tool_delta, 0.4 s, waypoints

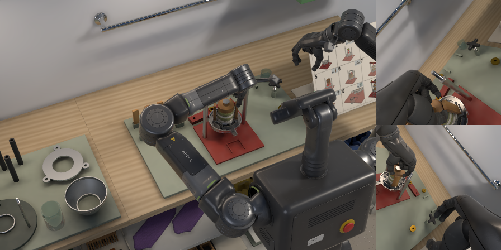R 382 1151 1311, 0 100 0, -82 0 58, 43, tips 15 18 124, 23 76 125, 6 76 125, -9 40 66, -21 39 59. L 159 1257 1255, -2 100 1, 6 1 -100, 16, tips 14 -25 125, 15 -69 126, 6 -43 74, -10 -40 66, -21 -39 59. Base. Camera 1434, -1 74 67, 100 1 0

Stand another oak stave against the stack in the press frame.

R500500500500500500499t500500500i500500500m500500500r500500500l499500500 L475487473500501494489t501491498i501510498m500500498r500500498l500500498 B500500500
